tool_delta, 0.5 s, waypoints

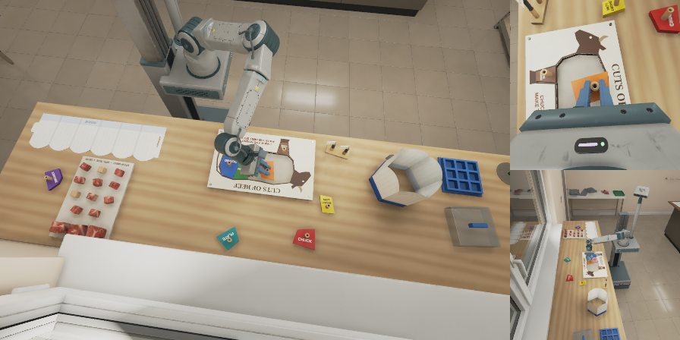R 46 883 319, 60 79 -11, -19 1 -98, 15. Base. Camera 1827, 0 94 34, 100 0 0

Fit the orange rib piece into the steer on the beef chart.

R479501528498501500486
